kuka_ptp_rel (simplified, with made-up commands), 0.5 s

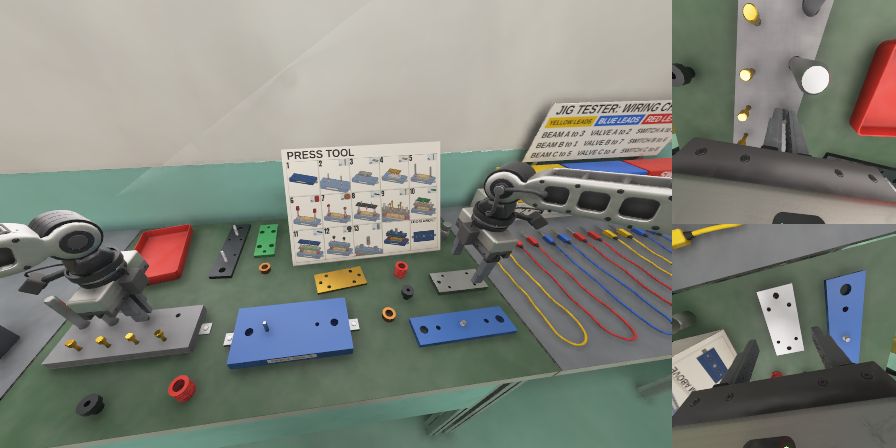R joints 94 63 -106 96 -90 77 -59, 449 -345 76, 0 0 -100, -100 -3 0, 74. L joints 93 68 -111 102 87 -72 -55, 416 355 48, 0 0 -100, 100 2 0, 7. Torso joints 342. Base. Camera 125 -9 477, 78 -8 -62, -10 -99 0

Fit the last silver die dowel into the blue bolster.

R: PTP_REL {A1 0.01, A2 0.04, A3 0.00, A4 0.05, A5 -0.01, A6 -0.01, A7 0.01}
L: PTP_REL {A1 1.84, A2 1.04, A3 1.26, A4 1.28, A5 0.90, A6 -2.84, A7 -0.04}
L: GRIP(0.0)
